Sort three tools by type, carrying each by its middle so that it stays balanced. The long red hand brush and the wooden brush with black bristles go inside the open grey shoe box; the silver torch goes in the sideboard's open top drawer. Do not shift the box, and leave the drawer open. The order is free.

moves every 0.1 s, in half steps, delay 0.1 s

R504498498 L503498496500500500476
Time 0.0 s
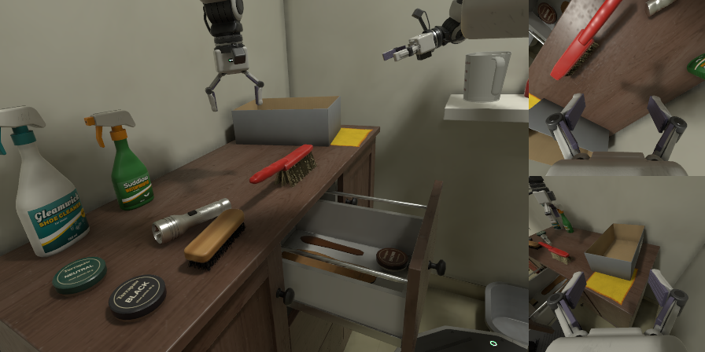C523 R599524533404529501502504600096e660439495 L479536446500600500403500477096e469430387

L500498491496502502500
L495498482491506505500
L488500470482510509500
L484502457477514512500
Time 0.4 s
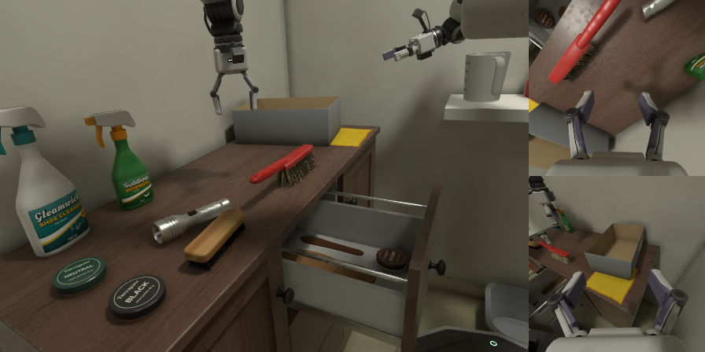C523 R599524533404529501502504600096e660439495 L478537444498600496402497479072e469430387

L482504449474518514500
L481504444473522512500
L481506440470522512500
L481508435472524511500
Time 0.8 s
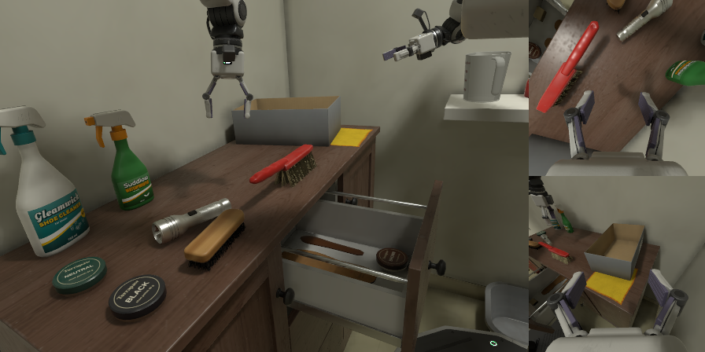C523 R599524533404529501502504600096e660439495 L474538434488597479401486494072e469430390

L483510434473526510500
L482512433474528507500
L482514433475528504500
L484518432475528504500
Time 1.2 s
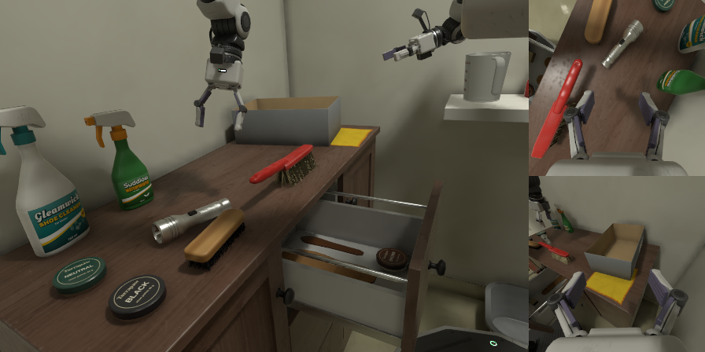C523 R599524533404529501502504600096e660439495 L470541422477591465403482515072e467436386

L484520436477530503500
L484522441479532502500
L484526445479532500500
L485530447479532500500
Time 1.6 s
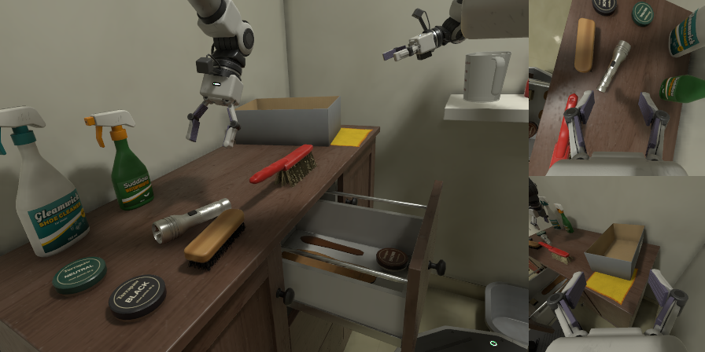C523 R599524533404529501502504600096e660439495 L466547409467584457410486541072e464450375

L484532449480532501500
L485534456482534501500
L487538459484534500500
L490540464486534499500
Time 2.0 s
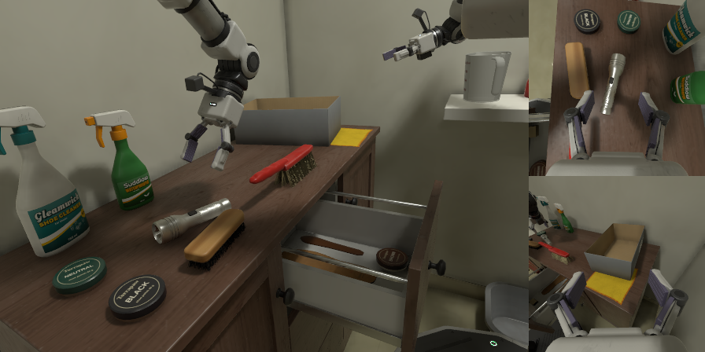C523 R599524533404529501502504600096e660439495 L462553401458579455421492560072e463455374

L494540472487530498500
L497536481489526497500
L502522490492516498500
L503508496496508497500
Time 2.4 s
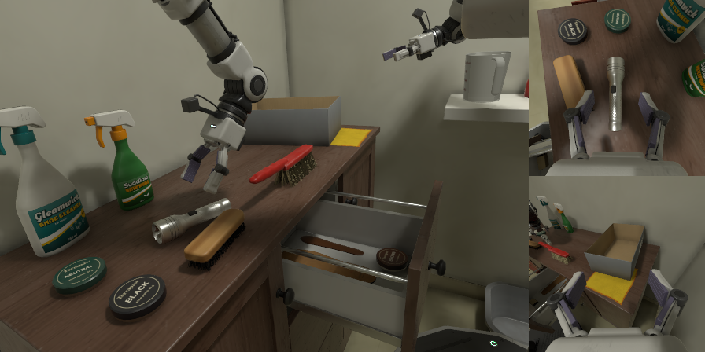C523 R599524533404529501502504600096e660439495 L461562396450575458435499576072e463454383

hold
hold
hold
hold
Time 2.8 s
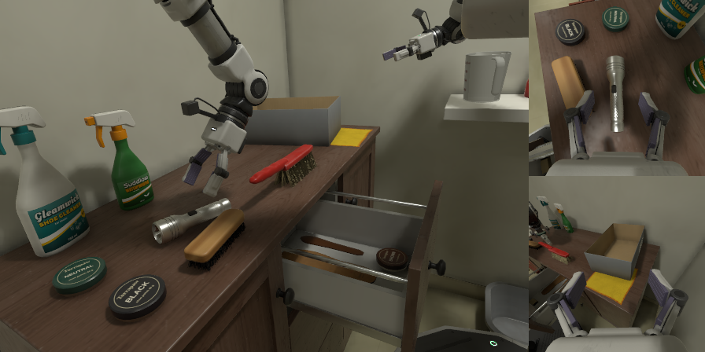C523 R599523533404529501502504600096e660439495 L461563396450576458436500577072e464454386

L504496498
L505494497
hold
hold
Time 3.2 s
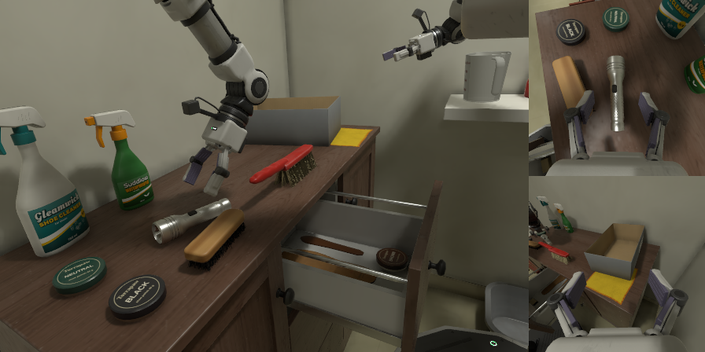C523 R599524533404529501502504600096e660439495 L461562396450576458436500577072e464454385

hold
hold
L494518494504494495488
L487542489507490492500
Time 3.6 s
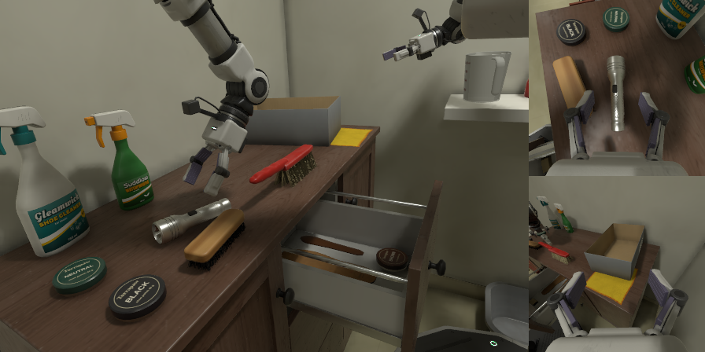C523 R599524533404529501502504600096e660439495 L461563396450576458436500577072e463454385

L483558484510490490500
L484558486512496489500
L489546488510498490500
L494532489507500492500
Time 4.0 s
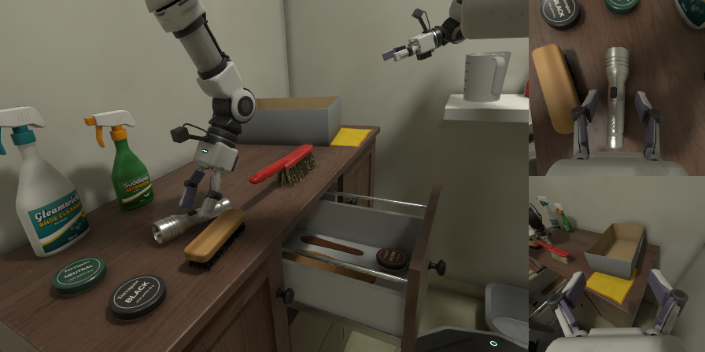C523 R599524533404529501502504600096e660439495 L457575393458582461431500573060e464457388

L499514494
hold
hold
L501498497500500500460
L501498497500500500460
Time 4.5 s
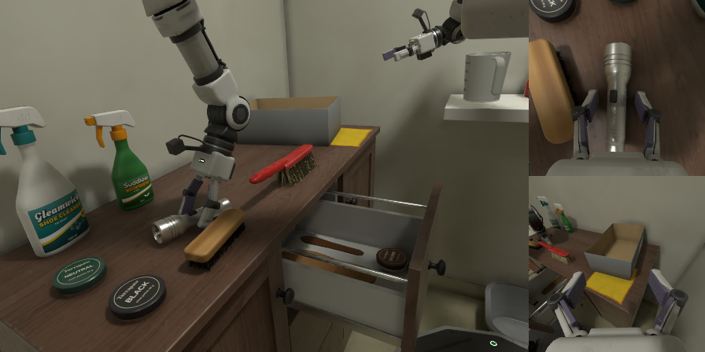C523 R599524533404529501502504600096e660439495 L457578392461584462431500573060e464459388

L501496497501500502460
L504496498
hold
L502498499500500500460
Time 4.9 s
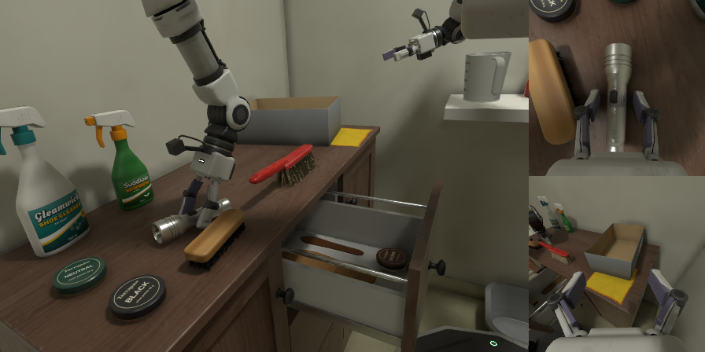C523 R599524533404529501502504600096e660439495 L457578392460584463431500573033e464459388

L501498497500500500467
L501498497
L502494499
L505472504500498500500
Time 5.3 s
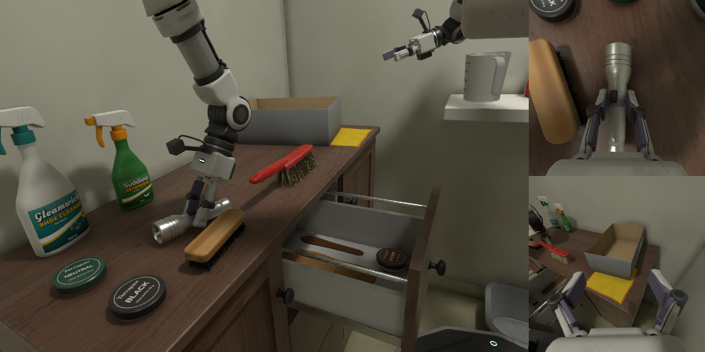C523 R599524533404529501502504600096e660439495 L457578392460584463431500573029e464459388

L509446513500496500500
L521434523500492500500
L526436527500488500500
L518456520
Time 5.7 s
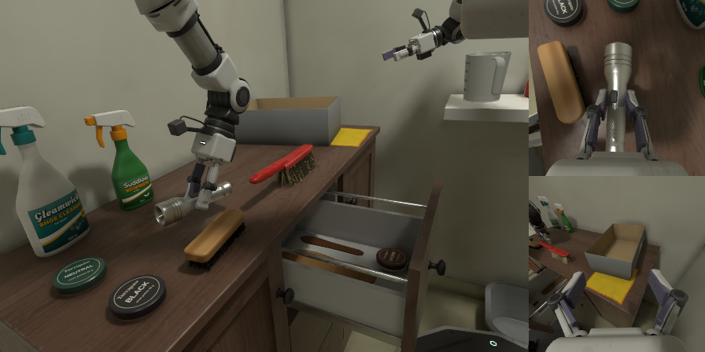C523 R599523533404529501502504600096e660439495 L459568396462584461429500570029e463459374

L507480510
hold
hold
hold
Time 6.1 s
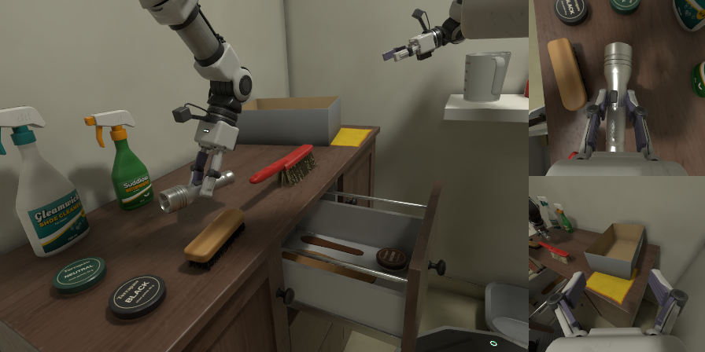C523 R599524533404529501502504600096e660439495 L460565398463584460427500568029e463458373

hold
L503494496
L503494496
hold
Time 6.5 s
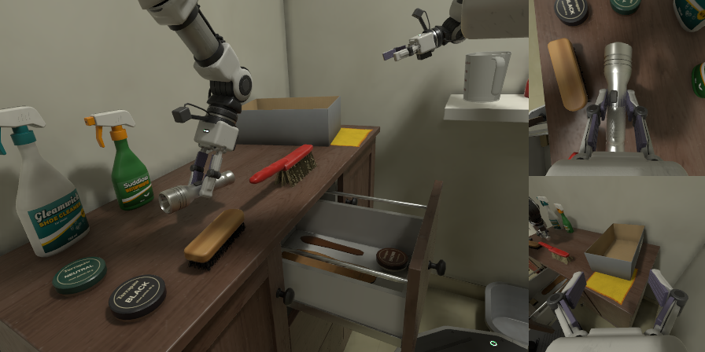C523 R599524533404529501502504600096e660439495 L461565398463584460427500568029e463458373

hold
L514476509501494502500
L527456522501486502500
L550438530500480500500
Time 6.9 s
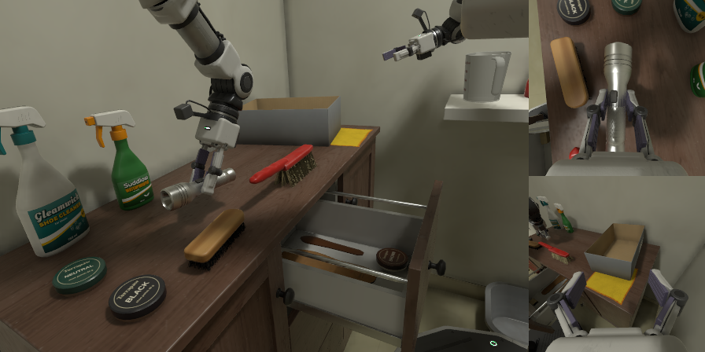C523 R598524533404529501502504600096e660439495 L462563400464584460425500566029e463458373

L571434530497478499500
L589440523498480501500
L601454514500482500500
L608472506
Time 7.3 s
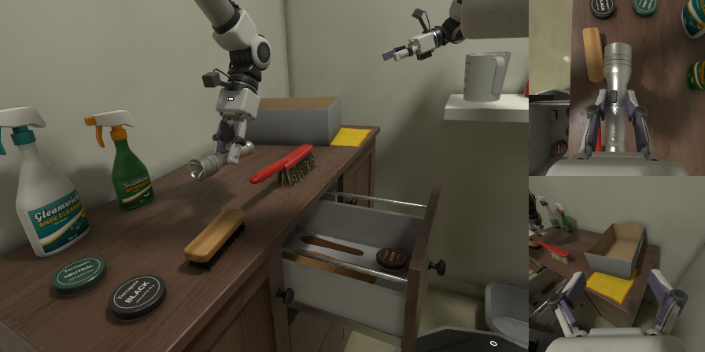C523 R599524533404529501502504600096e660439495 L477551405469584455416499555029e465445388

L609488500
L610506493499502498500
L610522489499506498500
L605538484499508498500
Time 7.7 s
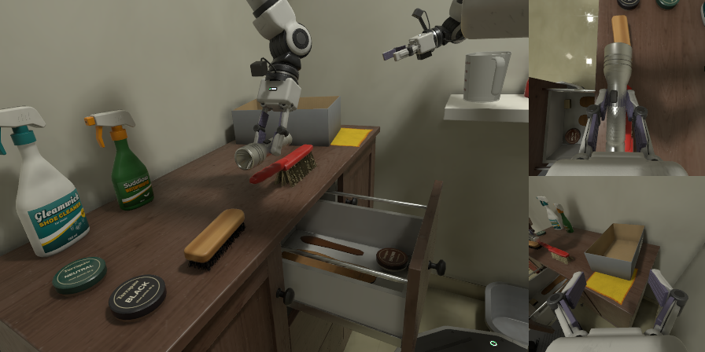C523 R599524533404529501502504600096e660439495 L498550405469583454416498554029e479434420

L603548481501508497500
L598558479500508496500
L593564479500510496500
L585572481501514497500
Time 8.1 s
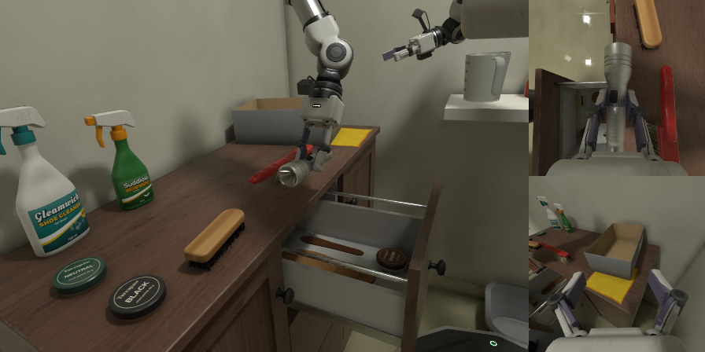C523 R599524533404529501502504600096e660438495 L520562402466583456420499560029e520451463

L578578488501520497500
L562582496499526498500
L546580505499534498500
L531576511501538497500
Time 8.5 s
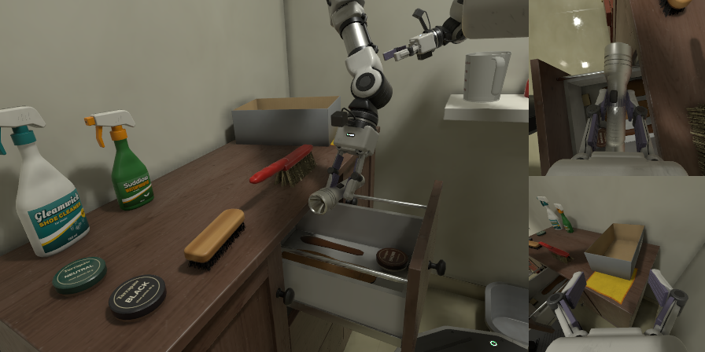C523 R599524533404529501502504600096e660438495 L532577402460583461430499571029e547468470

L519572515501538497500
L510574515501530497500
L505582513501524497500
L501594506502514499500
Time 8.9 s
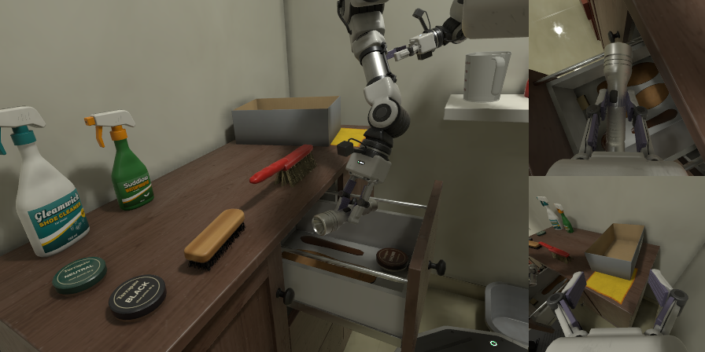C523 R599524533404529501502504600096e660438495 L535593405453584472449500586029e559484468

L500602500
L501606497
L502604499
L502596499
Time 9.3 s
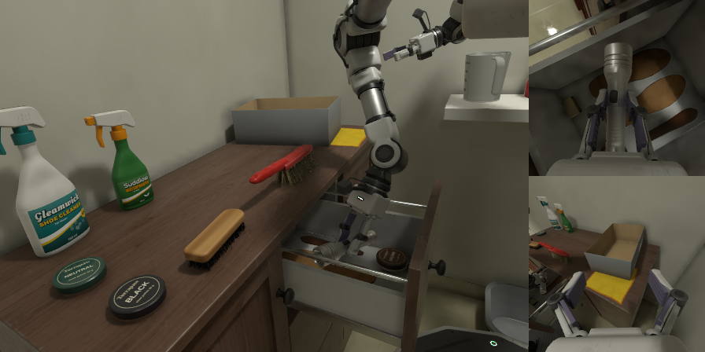C523 R599524533404529501502504600096e660438495 L535614405451583474452500588029e555502463

L502586499
L502564499
L502542499
L500526500
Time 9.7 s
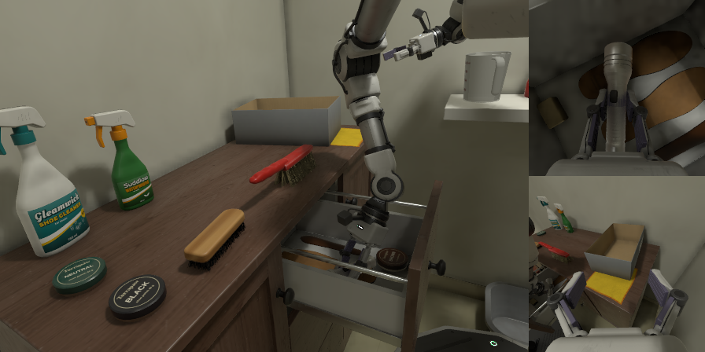C523 R599524533404529501502504600096e660439495 L535631405452584474452499588029e553516455

L502518499
L500508500
hold
hold
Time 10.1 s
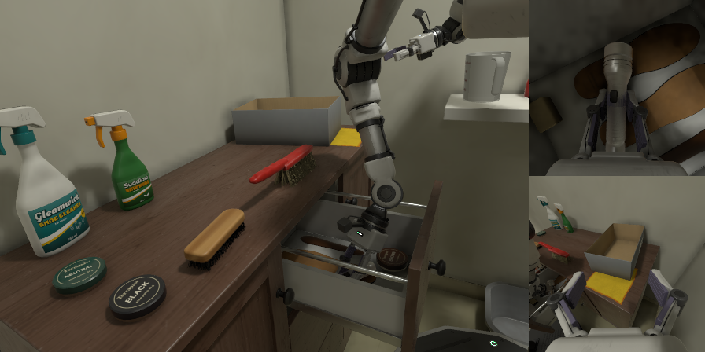C523 R599524533404529501502504600096e660439495 L535635405452584475452499588029e552519452

L501498497
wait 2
L500498500
L500500500
hold
L500500500
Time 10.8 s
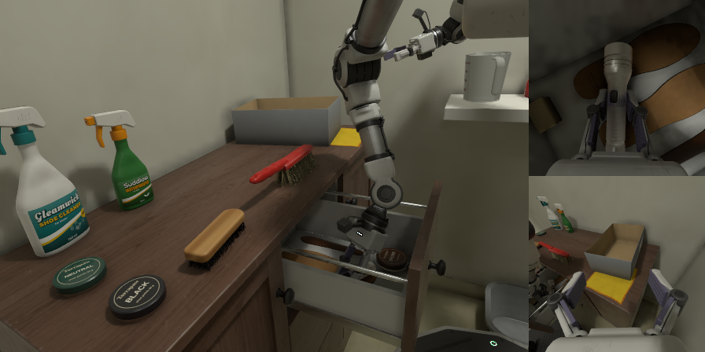C523 R599524533404529501502504600096e660439495 L535635405452584474452499588029e552519452

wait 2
L499502498500500500540
L499502498500500500540
L499502498500500500540
L499498498500500500536
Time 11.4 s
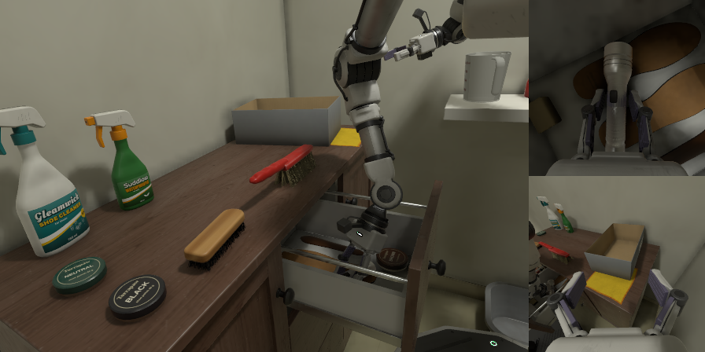C523 R599524533404529501502504600096e660439495 L535635405452584474452500588051e552519452

hold
hold
hold
hold
L501476497500500500506
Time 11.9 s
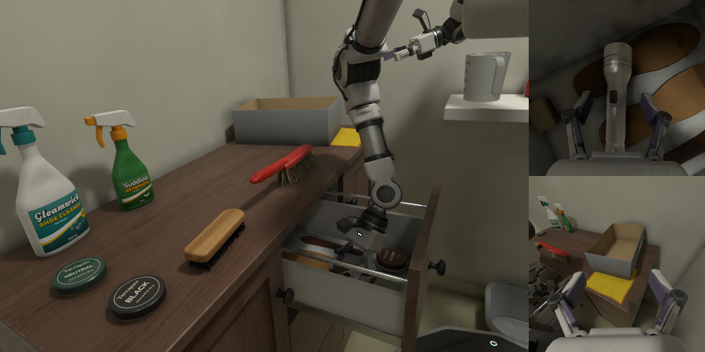C523 R599524533404529501502504600096e660439495 L535635406452584474452500588076e552519452

L502448495
L507418487496496502500
L510402476492492502500
L514394463486488503500
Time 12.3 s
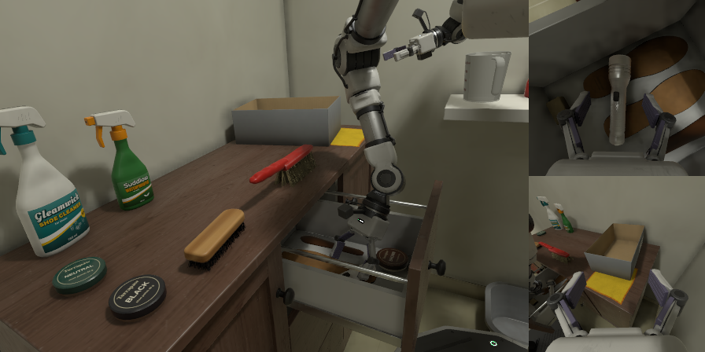C523 R599524533404529501502504600096e660439495 L536623404452583472451501587082e553512457

L514394450481484503500
L506394440480478501500
L493398440481476503500
L473400446485478506500
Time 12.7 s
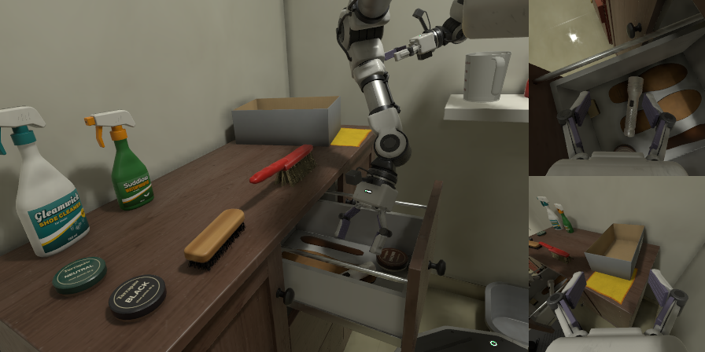C523 R599524533404529501502504600096e660439495 L538602394456579458441510580082e557499464

L458398455489480508500
L443402462493482508500
L435406467496484509500
L427412469497484511500
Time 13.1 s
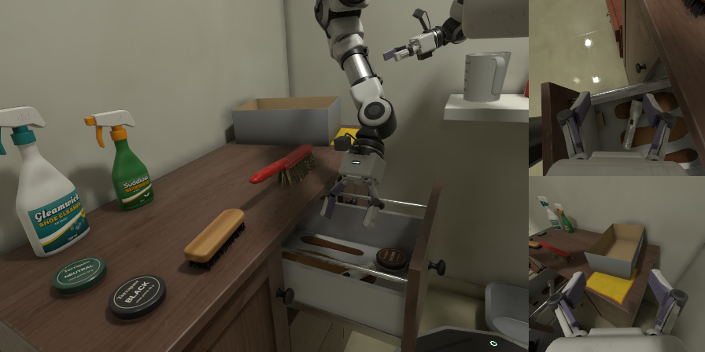C523 R599524533404529501502504600096e660439495 L527580386459574447429511570082e538483467

L420418470496482514500
L411426473496482514500
L404438477496480514500
L397450481496480514500
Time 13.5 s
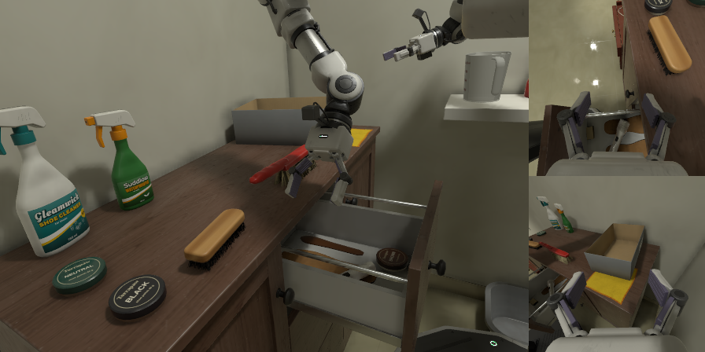C523 R599524533404529501502504600096e660439495 L512566382461571441421507561082e510471458

L393462487498482513500
L388470494498482513500
L391476500499484512500
L403484502500486509500
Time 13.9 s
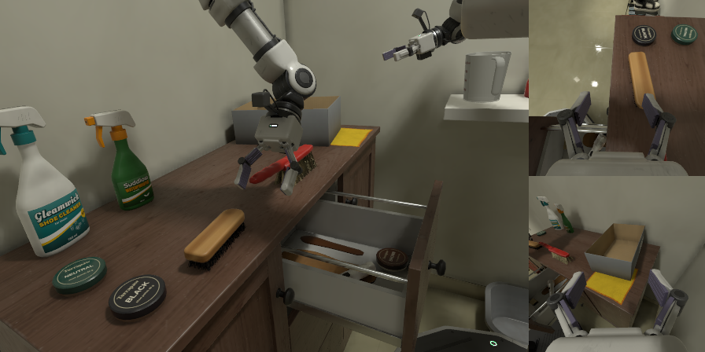C523 R599524533404529501502504600096e660439495 L489559380465568435413502549082e473454420

L423490500500488504500
L454494500
hold
hold
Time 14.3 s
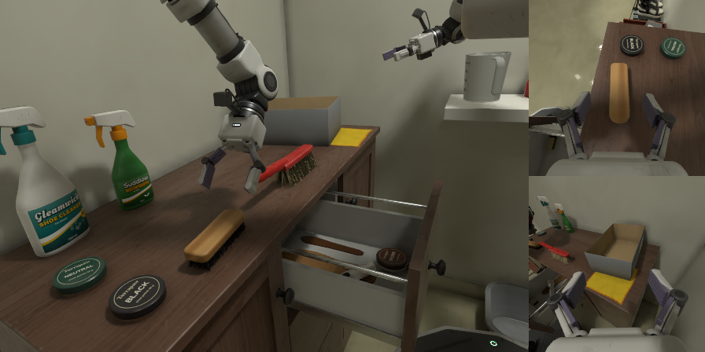C523 R599524533404529501502504600096e660439495 L476558381469568433409501542082e464454389

hold
hold
hold
L502496495
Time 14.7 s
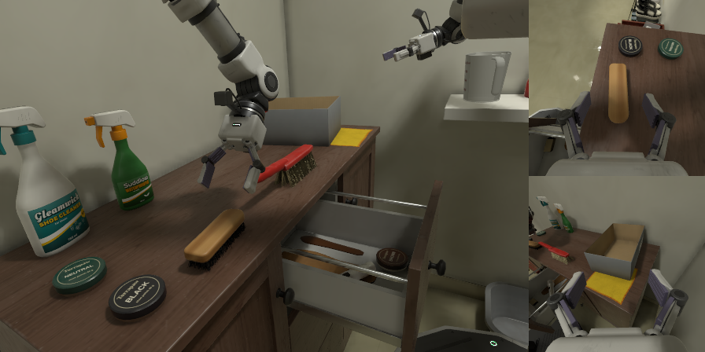C523 R599524533404529501502504600096e660439495 L476558381468567433410500543082e464454390

hold
hold
hold
L494516492500496500484
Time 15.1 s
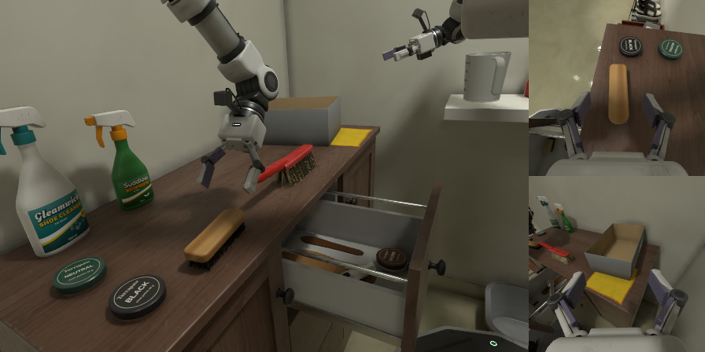C523 R599524533404529501502504600096e660439495 L476558381468567433410500543082e464454389

L486536482500494500500
L481554474
L484562470501498502500
L489556474
